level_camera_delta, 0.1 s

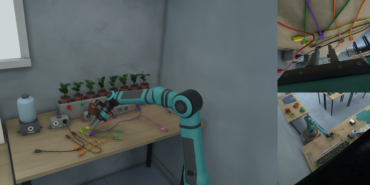R -252 837 1349, -58 72 -37, 53 0 -85, 29. Camera 910, 2 40 92, 100 -5 0

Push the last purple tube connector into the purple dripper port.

R501506500500500500495
